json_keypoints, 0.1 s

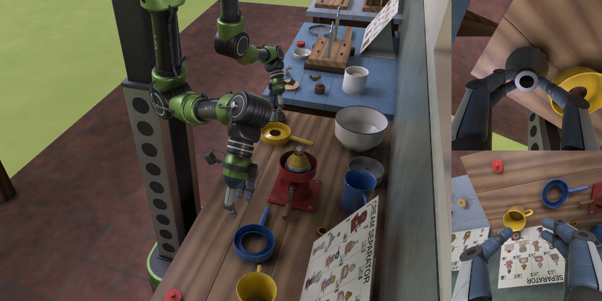R 321 -430 349, 1 0 -100, 9 100 0, 45, tips 0 -32 145, 12 31 146, -12 30 147. L 207 452 72, 0 0 -100, 57 -82 0, 30, tips 0 25 145, 12 -22 146, -12 -22 146. Base. Camera 540 -1064 1041, -29 73 -62, 94 34 -3
{"right": {"points": [320.0, -430.1, 469.1, 317.6, -461.9, 348.9, 323.7, -397.2, 349.3], "thumb": [0.0, -31.7, 145.1], "index": [11.5, 30.6, 146.1], "middle": [-11.5, 30.4, 146.7]}, "left": {"points": [208.0, 451.7, 192.0, 221.7, 431.5, 71.9, 193.3, 472.5, 72.1], "thumb": [0.0, 25.3, 145.0], "index": [11.5, -21.8, 146.4], "middle": [-11.5, -21.7, 146.4]}, "base": [0.0, 0.0, 0.000]}

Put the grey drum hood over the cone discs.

{"right": {"points": [319.9, -430.2, 469.1, 317.5, -462.0, 348.9, 323.7, -397.3, 349.2], "index": [11.5, 30.7, 146.1], "middle": [-11.5, 30.5, 146.6]}, "left": {"points": [207.6, 452.0, 203.6, 217.2, 437.9, 83.5, 197.3, 466.6, 83.6], "thumb": [0.0, 13.8, 141.4], "index": [11.5, -12.9, 143.6], "middle": [-11.5, -11.9, 143.5]}, "base": [0.0, 0.1, 0.000]}
